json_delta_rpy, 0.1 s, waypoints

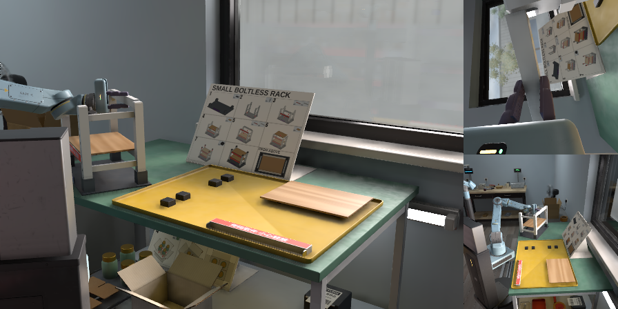R 449 -219 237, -11 -99 1, -1 -1 -100, 25. Base. Camera -1157 -288 492, 95 -16 -26, -17 -99 0

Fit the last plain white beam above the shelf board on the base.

{"arm": {"position": {"x": 0.1, "y": 0.8, "z": -17.7}, "rotation": {"roll": 0.3, "pitch": 0.8, "yaw": -0.2}, "grip": 0.21}}
